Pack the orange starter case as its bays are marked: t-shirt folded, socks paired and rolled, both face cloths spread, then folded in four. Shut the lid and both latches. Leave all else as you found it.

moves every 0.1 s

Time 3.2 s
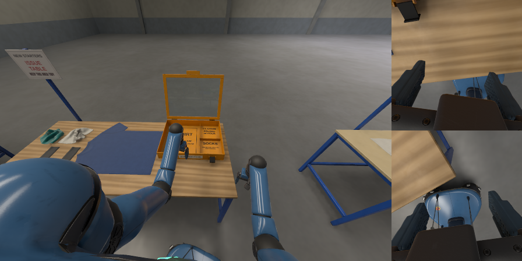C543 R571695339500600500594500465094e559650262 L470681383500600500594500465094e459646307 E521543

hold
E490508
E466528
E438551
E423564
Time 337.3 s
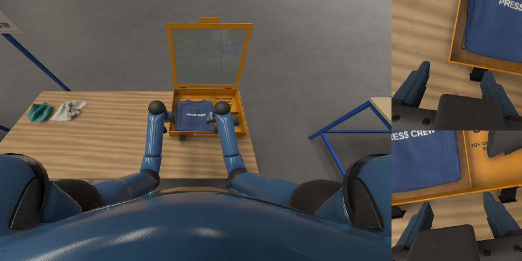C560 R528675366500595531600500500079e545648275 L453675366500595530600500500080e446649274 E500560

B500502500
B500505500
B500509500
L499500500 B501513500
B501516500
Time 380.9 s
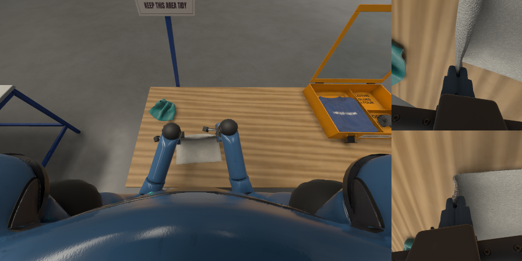C560 R530675342497594534507534406004e550653252 L471675338497594534507535406004e445653250 E500560

R502500477507500500500 L502500476507500500500
R502501479506500501500 L502502479506500500500
R501503482506500501500 L501504482506500501500
R501507483506500500500 L501506483505500501500
R501510484505500500500 L501509484505500500500
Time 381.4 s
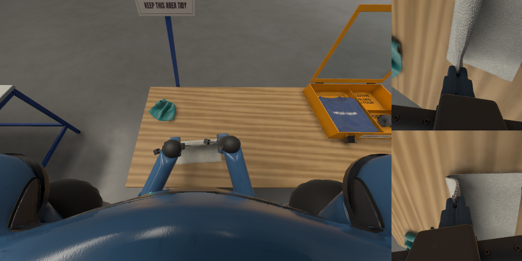C560 R531677330497589546507546411004e556652234 L472677326496589546507546411004e437652235 E500560

R501511485505500501500 L501511485505500500500
R501513485505500500500 L501513486505500500500
R501514485505500500500 L501514486504500500500
R501514486504500501500 L501514486504501500500
R501515486504500501500 L501515486504501500500
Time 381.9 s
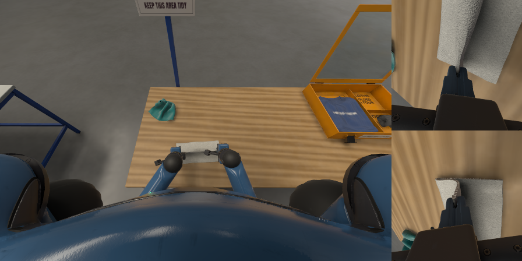C560 R532684322496585552506553415004e562649219 L472684318496585553506553415004e428649225 E500560

R501517486504500500500 L501517486504500500500
R501519486504500500500 L501519486504500500500
R501519488504500500500 L501519487504500500500
R501512492 L500512492
hold
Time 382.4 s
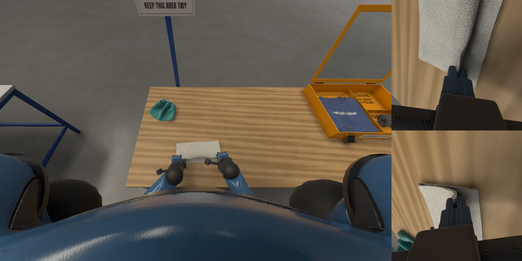C560 R532692316496582557506557418004e568644210 L472692312496582557506557418004e419646221 E500560

hold
hold
R500501501 L500501500
R499503500 L500503500
R499503500
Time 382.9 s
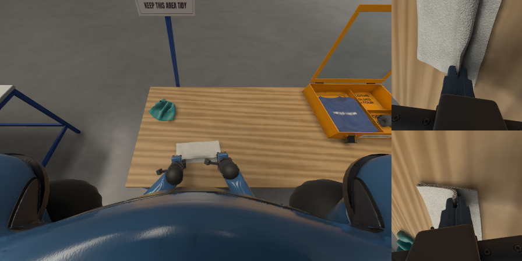C560 R532693316496582557506557418004e568644210 L472693312496582557506557418004e419646221 E500560

R500501500500500500510 L500501500500500501510
R501500500500500500505 L500500499500500500505
R500499499500500500516 L500499498500500500516
R500498497 L500498497
R500497496501500500516 L501498496500500500508
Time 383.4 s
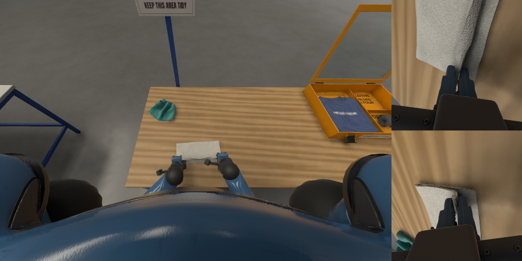C560 R532693315496582557506557418014e569644210 L473693311495582557506557418009e419646221 E500560

R501498494500500500500 L501498494
R501499491499500500503 L501498492499500500510
R501499489498500500500 L501499490498500500500
R501498488498500500500 L500499489498500500500
R501498490498500500500 L501498490497500500500
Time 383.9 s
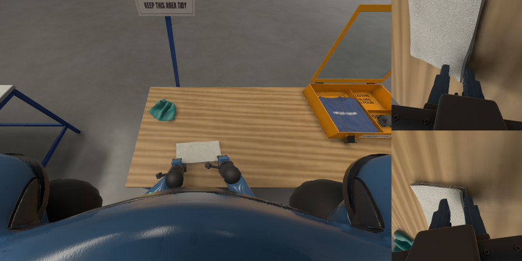C560 R533692311496583555506555417024e572642207 L473692306495583555506555417024e415645222 E500560

R500498492497500500504 L501497491496500500505
R500496495495500500500 L501496494496500499500
R500493498495500500503 L500493497495500499500
R500489499494500500500 L500489499494500500500
R500486498492500499503 L500487499493500500505
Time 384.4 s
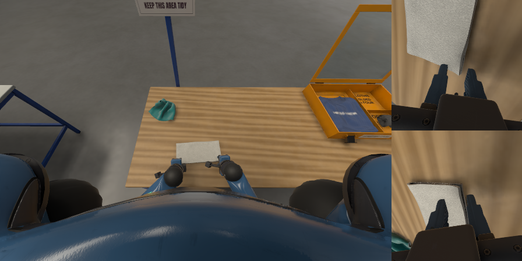C560 R533689308496588548506548412031e570643208 L473689304496588547506548412029e417646222 E500560

R500483499491500499500 L500484500491500499500
R500483500491500499500 L500483500491500499500
R500489500 L500489500494500500500
R500497500498500500500 L500497500
hold
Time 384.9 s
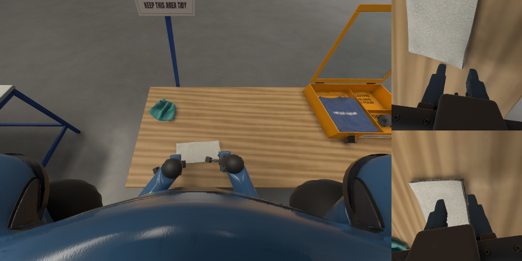C560 R533683308497593537507537407034e565647214 L473683303497593537507537407034e424648224 E500560

hold
hold
hold
R498497503499496497500 L488495506501496498503
R496495505498492495503 L476491511501492496500
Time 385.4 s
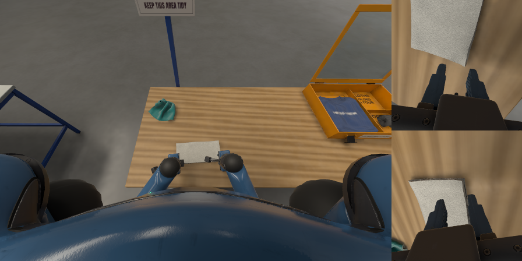C560 R532682309498593536512536407034e565647216 L470681305497593537511537408034e424648223 E500560

R494495506497490495500 L471490512501491495500
R493495505497490494500 L472490512501491495503
R492495505498489494500 L474490513501490495500
R491496505498489495505 L475491513501490495500
R490497506498489496500 L475491512502490495500
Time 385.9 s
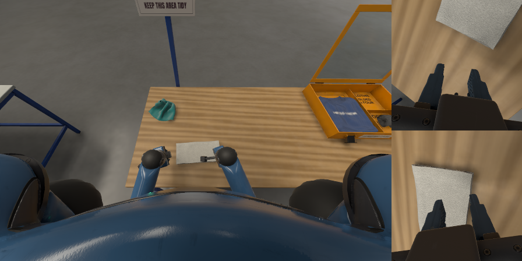C560 R528680311501595532531530410039e562650225 L456677311500592538529536412039e435648216 E500560

R489498505497489496500 L476491512502490495500
R488499505497488497500 L477491513502489496500
R487499505497488498500 L478492513502489496500
R486499505497488498500 L479492513502488495500
R485500505497487497503 L480492514502488495500
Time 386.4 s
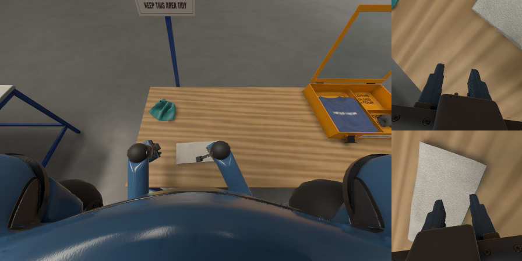C560 R522679314500596527552523418039e559652234 L444672318500591542550536421039e444649220 E500560

R482501506497486498500 L481492514501488494500
R480502505496485498500 L481492514501487494500
R478503505496484497500 L481493514502487494500
R476503506497484497500 L482493515502487494500
R475503506497484497500 L482493514501487493500
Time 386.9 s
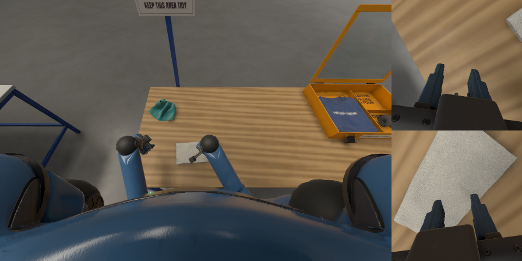C560 R509681317498598520577514438042e553653244 L432668327501589545573530439039e447652230 E500560

R474503505497484497500 L483493514501487493500
R474504504497485497500 L484493513502487494500
R475504504498485497500 L485494512502487494500
R476504504498485497500 L486495511501488494500
R477504503498486497500 L487494511501488495500
